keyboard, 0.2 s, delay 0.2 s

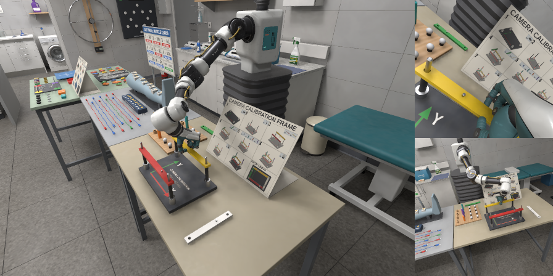R -97 549 806, 0 100 1, 81 0 59, 10, tips 18 29 107, 18 64 108, 7 43 64, -10 41 58, -21 38 54. Base. Camera 1466, -2 52 86, 100 4 0

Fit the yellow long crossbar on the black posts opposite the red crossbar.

> a1 f1 x10 thumb -1 -3 2 index 0 3 2 little -1 -1 0
